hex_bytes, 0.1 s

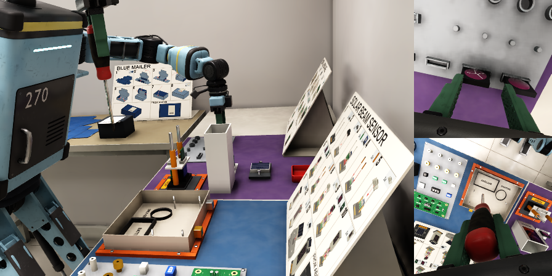R -200 27 751, 2 100 1, -40 0 91, 29. L 22 360 1372, 2 100 1, 18 -1 98, 54. Base. Camera 428, -2 28 96, 100 9 0

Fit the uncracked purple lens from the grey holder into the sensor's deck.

800800800800800800FF37FA8EF7D8803828808821800800800
